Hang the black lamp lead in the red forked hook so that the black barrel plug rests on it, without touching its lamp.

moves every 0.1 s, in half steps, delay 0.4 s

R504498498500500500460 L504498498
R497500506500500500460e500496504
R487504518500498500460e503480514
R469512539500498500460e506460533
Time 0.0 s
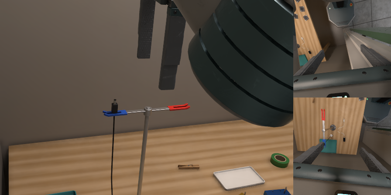C526 R508557390500600500527500404128e526517312 L567535272500600500527500404128e623450208

R451524562500496500465e500462559
R436540579501494502500e489484581
R426558591501492502500
R431576584501492502500
R443590568501494502500
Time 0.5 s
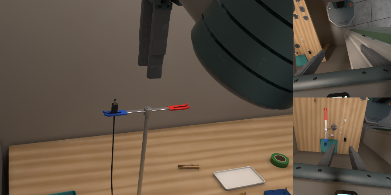C526 R504559395501600500528500404042e526513317 L568535271500600500526500404128e622450209

R463586545501494502500
R481568524
R495542507
R501522502
hold
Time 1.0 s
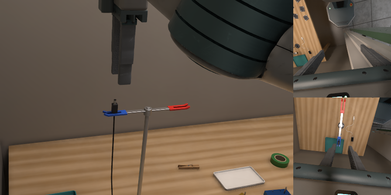C526 R491573410501600499532499405042e522518332 L567535272500600500526500404128e623450208

R503500501501500502500
R503498501
hold
hold
hold
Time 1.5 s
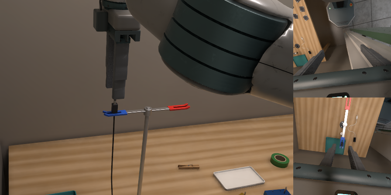C526 R490579411501600500533500406042e521522333 L568535271500600500526500404128e623450208

hold
R504494495
hold
R504494495
hold
R505496497
hold
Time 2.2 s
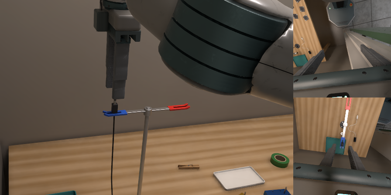C526 R490579411500600500533500406042e521522333 L567535272500600500526500404128e623450208

hold
R502508499
R502522499
R502544499
R502560499
R502558499
R502546499
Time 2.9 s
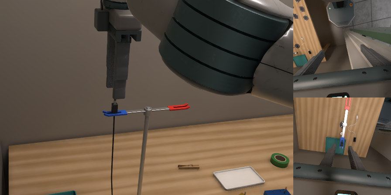C526 R490580411500600500533500406042e521522332 L568535272500600500526500404128e623450208

hold
R504510498
hold
hold
hold
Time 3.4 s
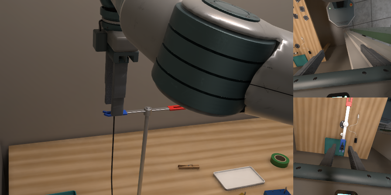C526 R490590411500600500533500406042e519528332 L567535272500600500526500404128e623450208

hold
hold
R504496498500500500460
R504496498500500500460
R504496498500500500468
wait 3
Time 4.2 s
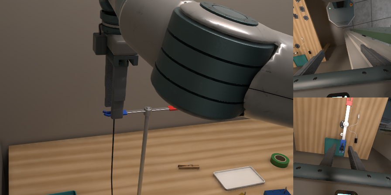C526 R490590411500600500533500406016e519528332 L567535272500600500526500404128e623450208

R504494498
R504488498
R504482498
R504478498
R504480498
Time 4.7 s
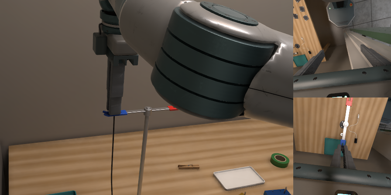C526 R490590411500600500533500406009e519528332 L567535272500600500526500404128e623450208

hold
hold
R502494499
hold
hold
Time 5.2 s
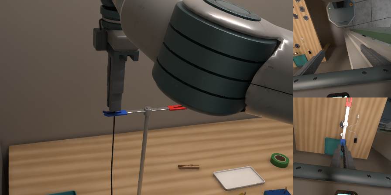C526 R490588411500600500533500406009e520527332 L567535272500600500526500404128e623450208

hold
R498496496
R490498494
R482498491
R476498488
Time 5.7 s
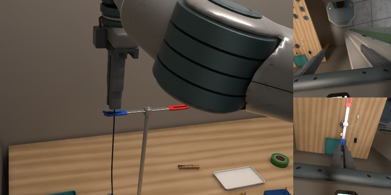C526 R490587411500600500533500406009e520527332 L567535272500600500526500404128e623450208

R470498486
R465496485
R462496484
R461496482
R466496479
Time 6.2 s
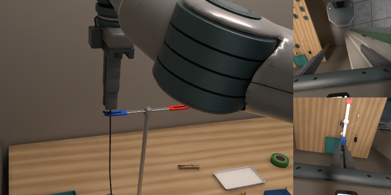C526 R487587410500600500533500406009e519527332 L567535272500600500526500404128e623450208

R473498476
R485496472
R497496470
R517496468
R535496468
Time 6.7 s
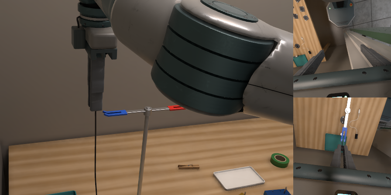C526 R479587407501600500533500406009e519528332 L567535272500600500526500404128e623450208

R557496470
R577496475
R598496480
R612498486e512484455
R627498496e512484462
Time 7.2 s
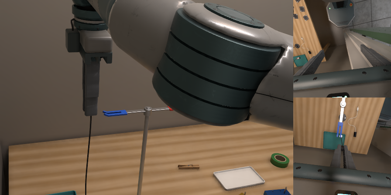C526 R479587402500600500533500406009e520528327 L567535272500600500526500404128e623450208

R634498506
R639498519
R639496532
R636498548
R631498559
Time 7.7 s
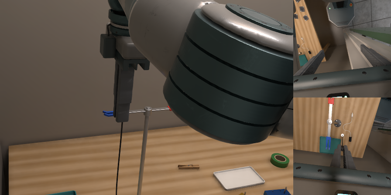C526 R500587399499600500533500406009e522525317 L567535272500600500526500404128e623450208

R618498569
R605498574e496476582
R585496575
R568496573
R549496567
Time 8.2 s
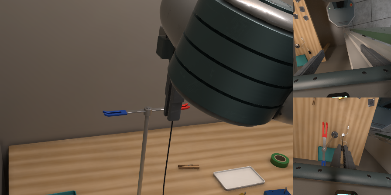C526 R525587407499600500533500406009e522521324 L567535272500600500526500404128e622450208

R531498558
R514498547
R500498538
R490496528
R483498518
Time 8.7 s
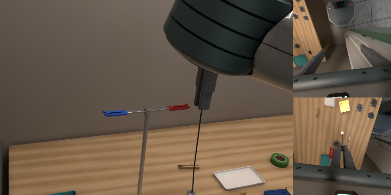C526 R539587420500600499533499406009e522518337 L568535272500600500526500404128e622450208

R479498507501500502500
R476498497
R472502490
R473506487
R473510487
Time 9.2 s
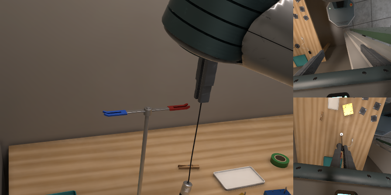C526 R539587428500600500533500406009e522518345 L567535272500600500526500404128e622450208

R476510490
R479508491
R482506491
R484504491
R482502491
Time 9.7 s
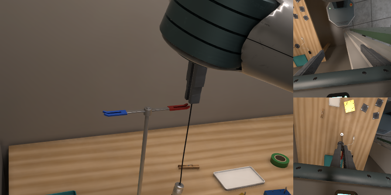C526 R533589426500600500533500406009e521520342 L567535271500600500526500404128e622450208

R485502492
R487500493
R490500494
R493500495
hold
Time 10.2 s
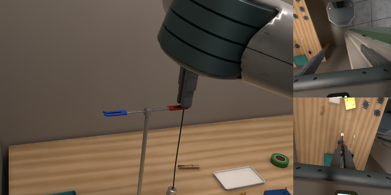C526 R529590425500600500533500406009e521522341 L568535272500600500526500404128e622450208

hold
hold
hold
hold
hold
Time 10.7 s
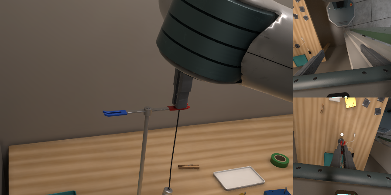C526 R526590424500600500533500406009e520522340 L568535272500600500526500404128e622450208

R502500499500500500533
hold
hold
hold
R504494498
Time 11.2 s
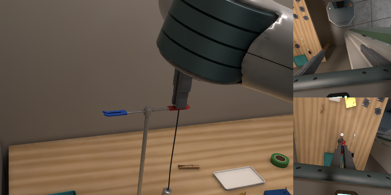C526 R526590424500600500533500406009e520522340 L568535272500600500526500404128e622450208

R504478498
R504454498
R504416498
R504382498
R504362498
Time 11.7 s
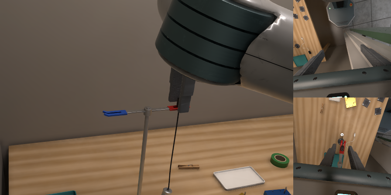C526 R526591424500600500533500406042e520522340 L567535272500600500526500404128e622450208

R504362498
R504386498
R504418498e521454505
R504452498
hold
